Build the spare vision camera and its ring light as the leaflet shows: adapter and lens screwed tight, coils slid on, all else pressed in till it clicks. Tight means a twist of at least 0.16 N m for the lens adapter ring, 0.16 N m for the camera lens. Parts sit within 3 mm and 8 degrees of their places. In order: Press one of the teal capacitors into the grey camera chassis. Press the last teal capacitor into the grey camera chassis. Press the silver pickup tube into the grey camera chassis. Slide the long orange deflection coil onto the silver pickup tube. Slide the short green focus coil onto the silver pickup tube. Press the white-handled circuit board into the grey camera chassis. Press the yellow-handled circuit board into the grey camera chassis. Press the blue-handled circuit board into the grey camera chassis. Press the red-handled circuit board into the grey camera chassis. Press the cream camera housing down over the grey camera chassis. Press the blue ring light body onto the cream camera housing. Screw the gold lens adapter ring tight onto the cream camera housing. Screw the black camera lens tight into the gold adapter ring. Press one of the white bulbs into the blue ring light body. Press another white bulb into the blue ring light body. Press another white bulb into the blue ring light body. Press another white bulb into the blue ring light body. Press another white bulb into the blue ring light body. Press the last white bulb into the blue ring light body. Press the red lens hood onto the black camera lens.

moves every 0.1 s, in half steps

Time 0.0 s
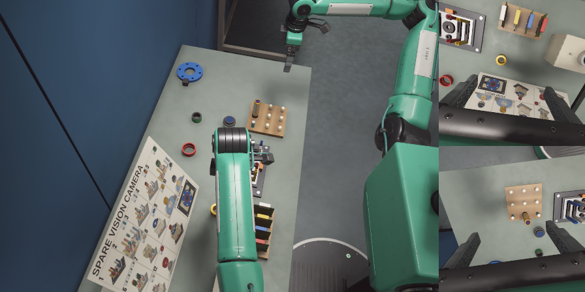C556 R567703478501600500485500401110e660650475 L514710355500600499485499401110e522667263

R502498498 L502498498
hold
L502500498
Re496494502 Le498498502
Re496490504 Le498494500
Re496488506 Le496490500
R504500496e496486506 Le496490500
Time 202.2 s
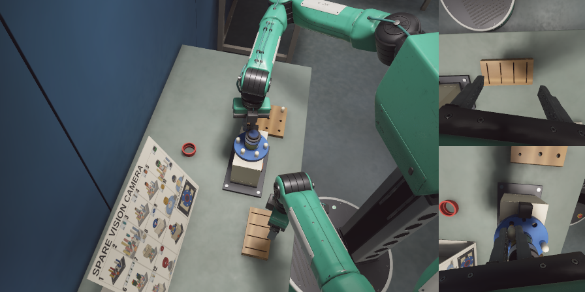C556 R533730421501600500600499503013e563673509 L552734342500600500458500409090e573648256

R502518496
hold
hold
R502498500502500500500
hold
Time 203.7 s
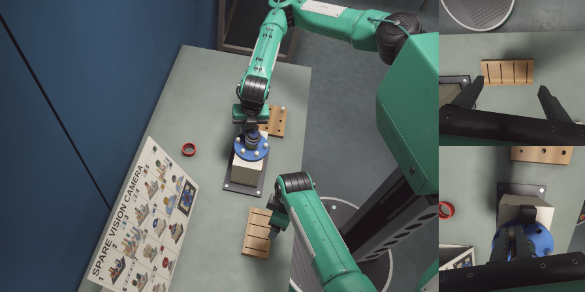C556 R533736421500600501600500503013e563676508 L552734342500600500458500409090e573648256

hold
R502504498
R502496498
R502494498
hold
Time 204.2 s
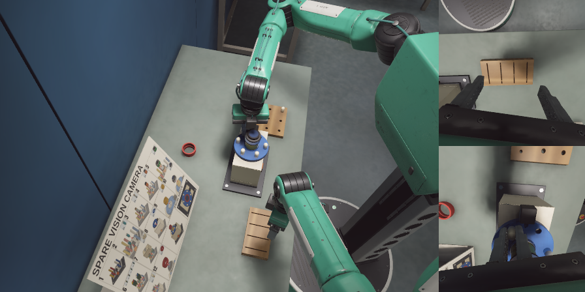C556 R533736421501600501600499503013e563676508 L552734342500600500458500409090e573648256

hold
hold
R502494498500500500510
R502494498500500500508
hold
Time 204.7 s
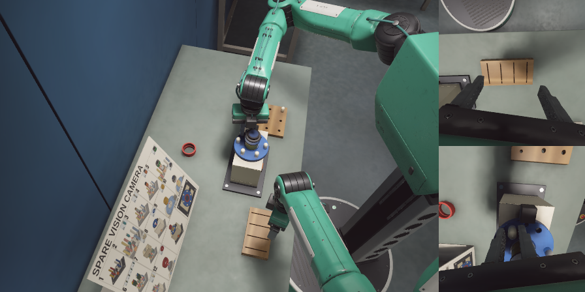C556 R533736421500600501600500502021e563676508 L552734342500600500458500409090e573648256

hold
R504494500
R504472502
R509454507500500500507e499474510
R531460536500504500500
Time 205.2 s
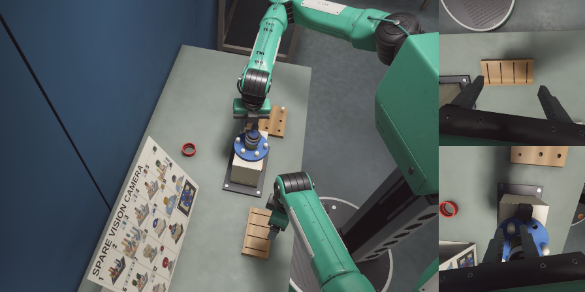C556 R534730422500600500600500502028e563673509 L552734342500600500458500409090e573648256

R553480564500508500500
R567500581500512500500
R567516581500512500500
R565526579500510500500
R562530577500510500500
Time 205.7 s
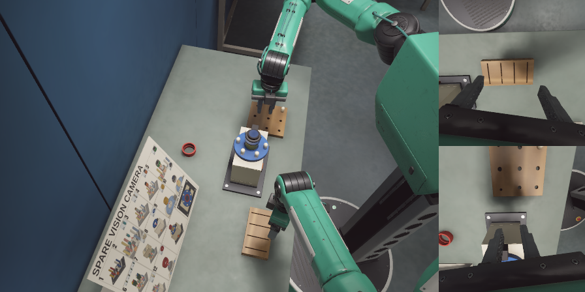C556 R551732444500600500600500493028e584663526 L552734342500600500458500409090e573648256

R562534575500510500500
R562536575500510500500
R562540573500510500500
R560546573500510500500
R560552571500510500500
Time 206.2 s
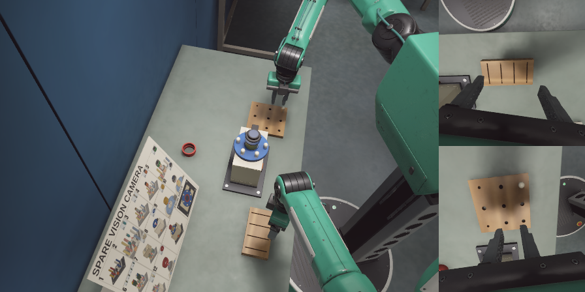C556 R566744464500600500599500483028e606647535 L552734342500600500458500409090e573648256

R556556568500510500500
R547558554500508500500
R535558541502506500500
R522548524
R511534511500502500500
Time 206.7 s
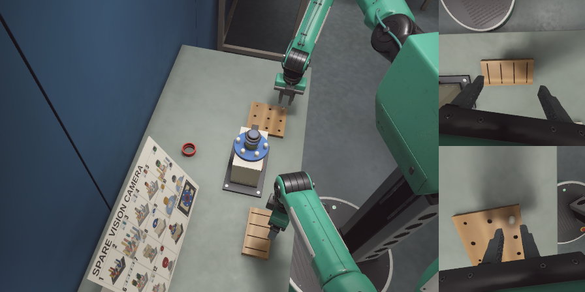C556 R576758476500600500598500478028e611642536 L552734342500600500458500409090e573648256

R504516502
hold
hold
hold
R502522500
R502544500
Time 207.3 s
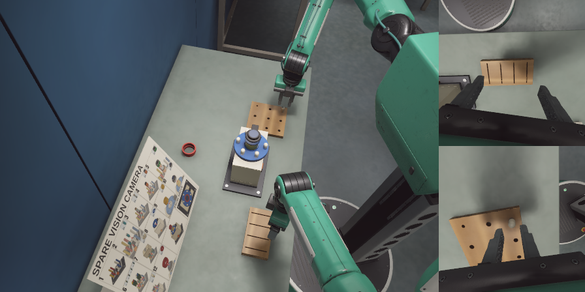C556 R576761476500600500597500478028e610644536 L552734342500600500458500409090e573648256

R502548498
R502538498
R504520500
hold
R502498498
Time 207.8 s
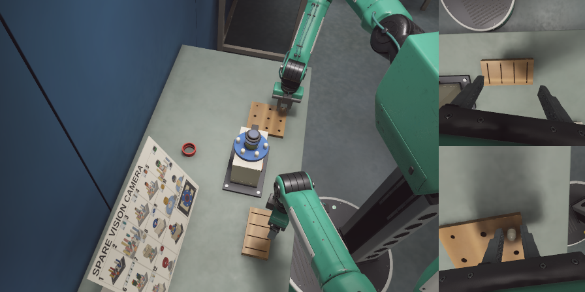C556 R576770476500600500597500478028e606650535 L552734342500600500458500409090e573648256

R502498498500500500472
hold
hold
hold
R502494498
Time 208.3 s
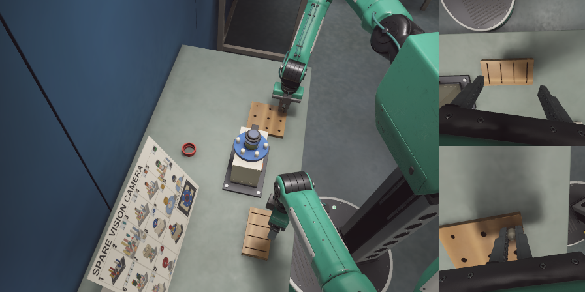C556 R576770476500600500597500478013e606650535 L552734342500600500458500409090e573648256

R502474496
R497452490
R488432471
R476424448
R466424432
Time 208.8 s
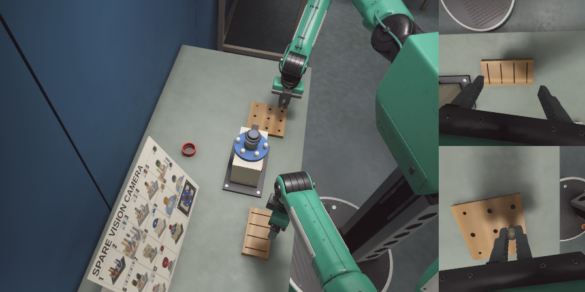C556 R572755468500600500597500477013e608646535 L552734342500600500458500409090e573648256

R464428427
R462432425
R460436421
R460440421502500500500e428552474
R459440417
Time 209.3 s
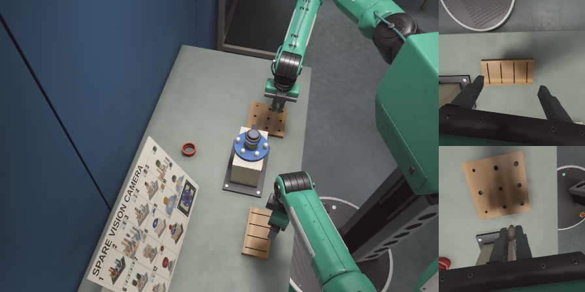C556 R561738448500600501597500477013e596657532 L552734342500600500458500409090e573648256

R457444417
R457450415
R455454413
R455464413
R459484419
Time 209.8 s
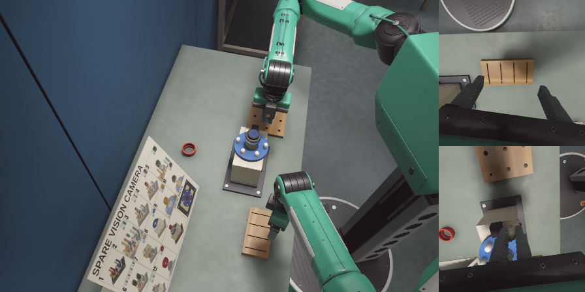C556 R548727426500600501597500477013e572669517 L552734342500600500458500409090e573648256

R466506430
R481520457
R495526484e487510483
R502518498
hold
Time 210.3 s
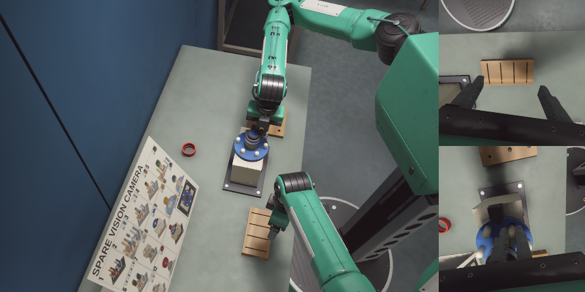C556 R544732419500600501597500477013e563674509 L552734342500600500458500409090e573648256

hold
hold
R502502498
R504506498
R504510498
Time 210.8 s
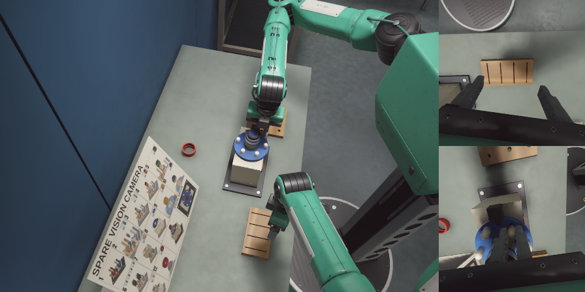C556 R544733418500600501597500477013e563675509 L552734342500600500458500409090e573648256

R502512500498500500500
R502516500
R502520500500500500500
R502518498
R502516498
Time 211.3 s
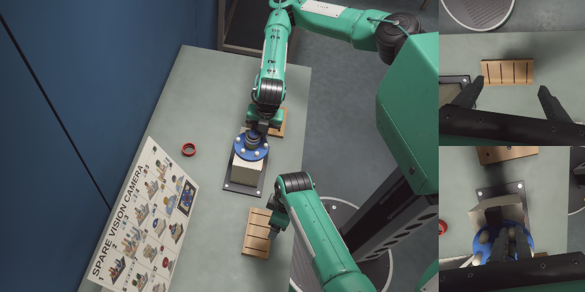C556 R544736419500600500597500477013e564676509 L552734342500600500458500409090e573648256

R502516498
hold
R502506498
R502498498
R502494498
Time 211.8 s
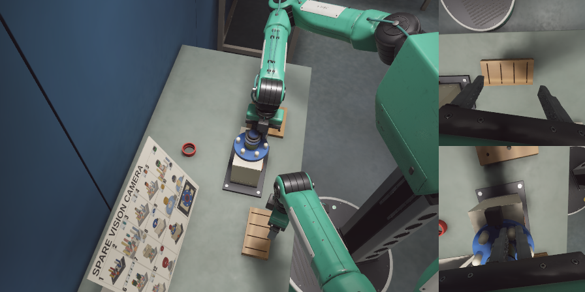C556 R544736419501600500597499477013e564676509 L552735342500600500458500409090e573648256

hold
hold
R502494498500500500510
R502494498500500500508
hold
R504498500
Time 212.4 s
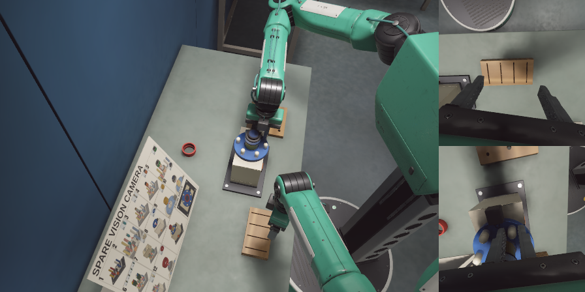C556 R544735418501600500597499477021e564676509 L552734342500600500458500409090e573648256

R504484500
R502458500
R492430501
R474412502
R448418506500500500540
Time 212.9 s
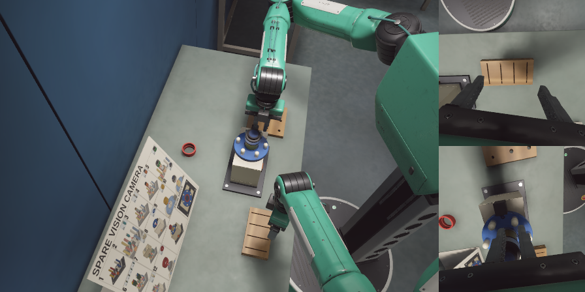C556 R542723419501600500597499477021e562671509 L552734342500600500458500409090e573648256

R419442511500500500540
R403478514500500500537
R395504515
R397526514e478506476
R399540512e476508472
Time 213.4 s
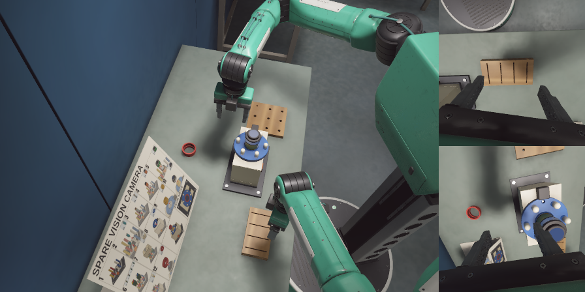C556 R516718422501600500597499477070e558669505 L552734342500600500458500409090e573648256

R407552512
R411562511
R419572513
R425582510
R435588509
